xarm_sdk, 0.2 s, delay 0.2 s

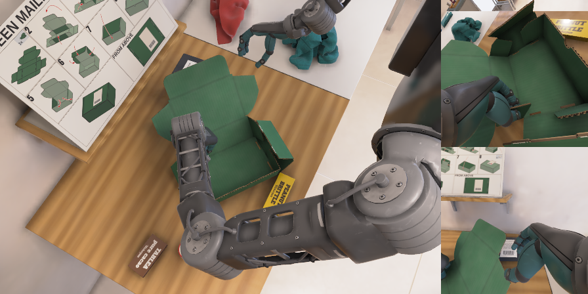R 456 -170 216, 20 52 -83, 97 -20 11, 44, tips 15 17 124, 21 76 125, 4 76 125, -13 77 122. L 484 120 61, 26 35 -90, 26 88 41, 0, tips 16 -40 123, 23 -52 125, 9 -52 124, -10 -43 56. Base. Camera 161 483 1138, 23 -36 -91, -88 -47 -4
right.set_servo_cartesian([455.5, -169.5, 215.7, 172.5, -33.2, 82.8])
right.set_gripper_position(386)
right.move_thumb(15.1, 17.4, 124.2)
right.move_index(21.1, 76.0, 125.3)
right.move_middle(3.8, 75.8, 125.2)
right.move_ring(-12.6, 76.7, 121.8)
left.set_servo_cartesian([484.2, 119.8, 60.8, 155.5, 8.0, 160.1])
left.set_gripper_position(0)
left.move_thumb(15.6, -39.6, 123.1)
left.move_index(23.5, -52.0, 124.5)
left.move_middle(8.7, -52.3, 123.9)
left.move_ring(-9.9, -43.0, 56.1)
base.move(0.0, 0.0, 0.0)

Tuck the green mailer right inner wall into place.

right.set_servo_cartesian([425.3, -167.6, 210.9, 161.0, -26.1, 101.1])
right.set_gripper_position(387)
right.move_thumb(15.1, 17.2, 124.1)
right.move_index(21.1, 75.8, 125.3)
right.move_middle(3.9, 76.0, 125.2)
right.move_ring(-12.4, 77.1, 121.7)
left.set_servo_cartesian([476.2, 123.1, 51.6, 155.1, 17.9, 160.1])
left.set_gripper_position(1)
left.move_thumb(19.0, -67.6, 108.5)
left.move_index(20.3, -39.3, 118.5)
left.move_middle(5.2, -40.1, 116.9)
left.move_ring(-9.9, -43.1, 56.1)
